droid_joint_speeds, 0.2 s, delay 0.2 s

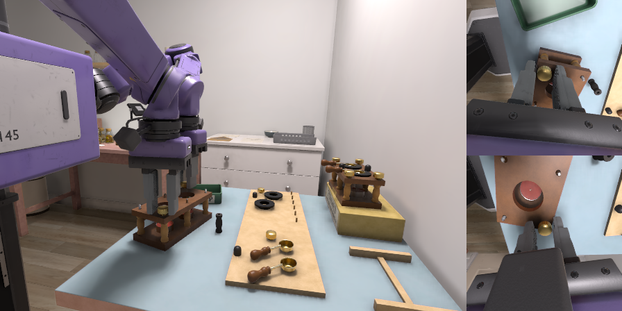R joints 119 19 66 117 -48 -79 17, 359 -5 82, 0 0 -100, 100 6 0, 27. L joints 127 48 54 135 -53 -82 -8, 351 146 81, 0 0 -100, 95 -30 0, 27. Torso joints 672. Base. Camera 535 -414 263, -12 97 -20, 99 13 2

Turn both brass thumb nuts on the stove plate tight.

[-0.38, 0.11, 0.33, 0.01, -0.10, -0.42, -1.84, 0.71, 0.35, -0.23, -0.34, -0.01, 0.14, 0.38, 1.84, 0.71, -0.002, 0.000, 0.000, 0.00]
